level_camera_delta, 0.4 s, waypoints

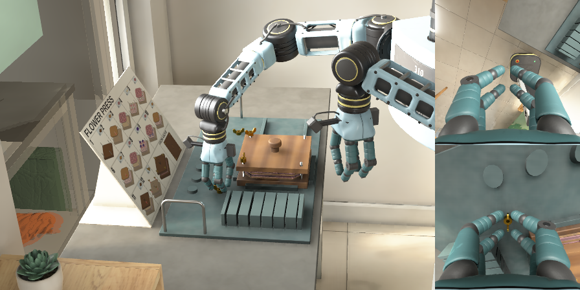R -46 991 1649, 3 100 -1, 40 -1 91, 10, tips 19 -13 131, 19 13 131, -19 14 131, -19 -13 131. L 223 712 1215, 0 100 0, -27 0 96, 8, tips 19 12 131, 19 -12 131, -19 -12 131, -19 12 131. Base. Camera 1028, -2 47 88, 100 5 0

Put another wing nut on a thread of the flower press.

R500508500500500500501i500501500m500500500r500499500 L501500501t500500500i500500500m500500501r500500500 B500500500
